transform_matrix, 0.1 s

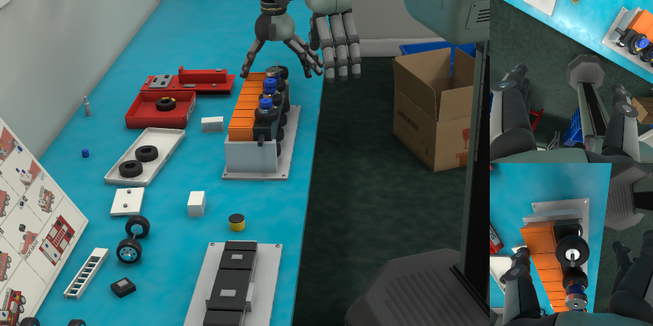R 404 -178 125, 1 0 -100, -93 37 -1, 126, tips 0 -78 144, 23 102 129, 0 74 147, -23 101 131. L 420 243 318, 0 0 -100, 0 -100 0, 126, tips 0 76 145, 23 -74 147, 0 -74 147, -23 -74 147. Base. Camera 826 1428 808, -17 -86 -49, -97 24 -7
right matrix: -0.373 -0.928 0.007 0.404 -0.928 0.373 0.001 -0.178 -0.004 -0.006 -1.000 0.125; gripper: 0.126; thumb: 0.000 -0.078 0.144; index: 0.023 0.102 0.129; middle: 0.000 0.074 0.147; ring: -0.023 0.101 0.131
left matrix: 1.000 0.001 -0.001 0.420 0.001 -1.000 0.000 0.243 -0.001 0.000 -1.000 0.318; gripper: 0.126; thumb: 0.000 0.076 0.145; index: 0.023 -0.074 0.147; middle: 0.000 -0.074 0.147; ring: -0.023 -0.074 0.147
base: 0.000 0.000 0.000

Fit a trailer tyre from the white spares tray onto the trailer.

right matrix: -0.374 -0.927 0.004 0.404 -0.927 0.374 0.003 -0.177 -0.004 -0.002 -1.000 0.140; gripper: 0.117; thumb: 0.000 -0.067 0.145; middle: 0.000 0.065 0.147; ring: -0.023 0.103 0.129
left matrix: 1.000 0.001 -0.001 0.421 0.001 -1.000 0.000 0.243 -0.001 0.000 -1.000 0.318
